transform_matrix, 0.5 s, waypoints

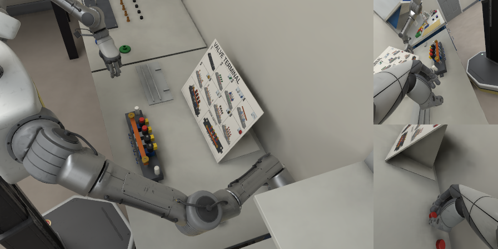R 715 -455 17, 5 -5 -100, 74 67 0, 13, tips 16 34 134, 26 63 135, 7 64 135, -11 43 69. L 475 298 143, 0 0 -100, 0 100 0, 29, tips 15 -28 134, 26 -73 136, 6 -73 136, -11 -43 71. Base. Camera 67 -746 1221, 37 47 -80, 80 -60 2
right matrix: -0.670 0.741 0.049 0.715 0.739 0.672 -0.052 -0.455 -0.071 0.001 -0.997 0.017; gripper: 0.013; thumb: 0.016 0.034 0.134; index: 0.026 0.063 0.135; middle: 0.007 0.064 0.135; ring: -0.011 0.043 0.069
left matrix: -1.000 -0.003 0.005 0.475 -0.003 1.000 -0.001 0.298 -0.005 -0.001 -1.000 0.143; gripper: 0.029; thumb: 0.015 -0.028 0.134; index: 0.026 -0.073 0.136; middle: 0.006 -0.073 0.136; ring: -0.011 -0.043 0.071
base: 0.000 0.000 0.000

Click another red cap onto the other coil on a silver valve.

right matrix: -0.670 0.741 0.049 0.715 0.739 0.672 -0.052 -0.455 -0.071 0.001 -0.997 0.026; gripper: 0.000; thumb: 0.017 0.044 0.131; index: 0.025 0.058 0.134; middle: 0.006 0.058 0.133; ring: -0.011 0.044 0.064
left matrix: -1.000 -0.003 0.004 0.475 -0.003 1.000 0.000 0.298 -0.004 0.000 -1.000 0.143; thumb: 0.015 -0.028 0.135; ring: -0.011 -0.044 0.070
